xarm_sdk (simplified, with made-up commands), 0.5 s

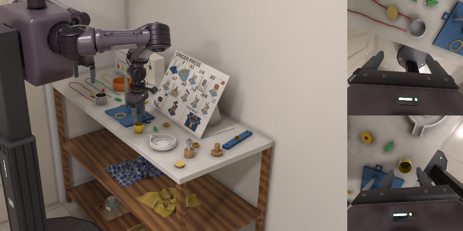R 392 -165 78, 0 0 -100, -91 -41 0, 58. L 363 229 151, 0 0 -100, 17 -98 0, 110. Base. Camera -760 -1754 1040, 58 68 -44, 76 -65 0
right.set_servo_cartesian([392.4, -164.8, 78.5, -179.9, -0.2, -65.5])
right.set_gripper_position(448)
left.set_servo_cartesian([362.8, 229.0, 150.8, 179.9, 0.1, 10.1])
left.set_gripper_position(850)
base.move(0.0, 0.0, 0.0)

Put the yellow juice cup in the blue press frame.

right.set_servo_cartesian([391.8, -163.4, 28.7, -179.9, -0.1, -65.5])
left.set_servo_cartesian([362.9, 229.1, 150.7, 179.9, 0.1, 10.1])
